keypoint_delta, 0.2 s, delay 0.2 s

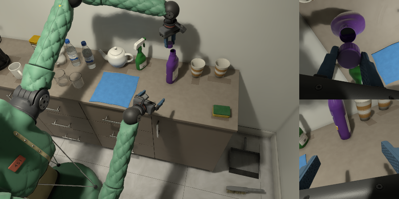R -31 960 727, 48 34 81, 86 0 -51, 110. L 70 834 1005, 0 100 0, -81 0 -58, 38. Camera 1123, -4 80 59, 100 5 0

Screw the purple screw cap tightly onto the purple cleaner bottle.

R500500500 L508501494508500505492500494
